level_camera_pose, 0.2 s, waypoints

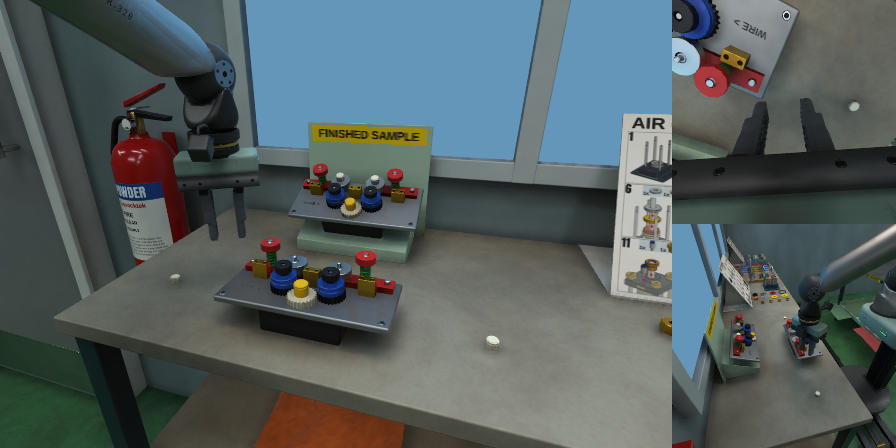R -170 232 525, 0 100 0, -98 0 -20, 30. Base. Camera 345, 0 39 92, 100 1 0
R458558381500600500402500480030 B500500500

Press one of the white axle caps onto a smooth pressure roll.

R448562384500600500407500463030
